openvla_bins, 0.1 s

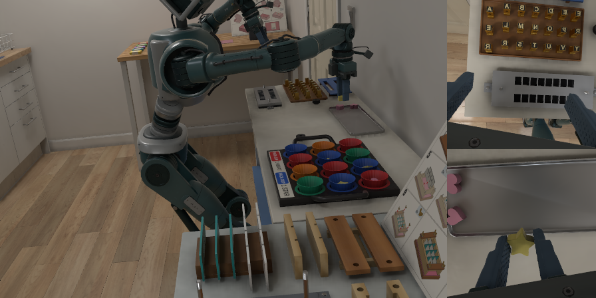R 401 -178 1665, 10 93 36, 21 34 -92, 29. L 173 -429 2033, 46 85 26, -15 36 -92, 110. Base. Camera 1403, -10 -93 -35

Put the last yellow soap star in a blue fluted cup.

117 134 114 128 128 128 60 128 128 128 128 128 128 255 128 128 128
